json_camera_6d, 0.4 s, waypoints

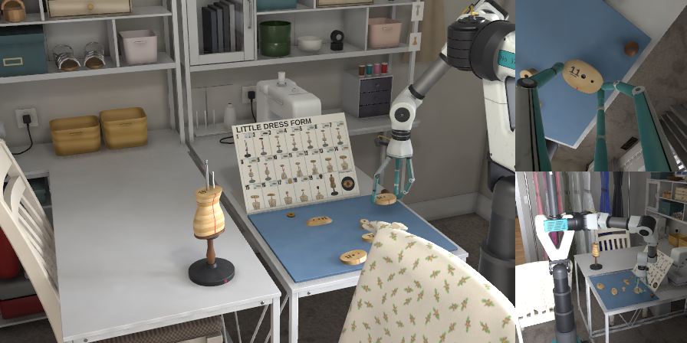R 457 79 2039, 1 92 39, 94 -15 31, 51, tips 0 -86 200, 5 3 199, -5 2 199. Base. Camera 1698, -1 -92 -39
{"arm": {"position": [0.457, 0.079, 2.039], "rotation": [-0.342, -0.365, 0.866, 0.939, -0.147, 0.309], "gripper": 0.051, "thumb": [0.000, -0.086, 0.200], "index": [0.005, 0.003, 0.199], "middle": [-0.005, 0.002, 0.199]}, "base": [0.000, 0.000, 0.000]}

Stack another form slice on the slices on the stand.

{"arm": {"position": [0.348, 0.026, 1.936], "rotation": [-0.418, -0.353, 0.837, 0.909, -0.173, 0.380], "gripper": 0.036, "thumb": [0.000, -0.079, 0.202], "index": [-0.004, -0.003, 0.195], "middle": [0.004, -0.003, 0.195]}, "base": [0.000, 0.000, 0.000]}
